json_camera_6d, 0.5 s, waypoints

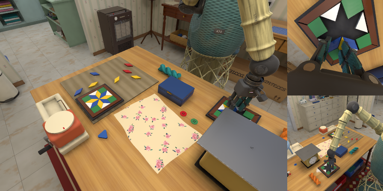R 450 49 694, 1 70 71, -100 -3 4, 34. Base. Camera 577, -1 -70 -71
{"arm": {"position": [0.450, 0.049, 0.694], "rotation": [-0.048, 0.711, -0.702, -0.999, -0.027, 0.041], "gripper": 0.034}, "base": [0.000, 0.000, 0.000]}

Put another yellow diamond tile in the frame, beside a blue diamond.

{"arm": {"position": [0.349, -0.019, 0.681], "rotation": [-0.028, 0.711, -0.702, -1.000, -0.015, 0.025], "gripper": 0.037}, "base": [0.000, 0.000, 0.000]}
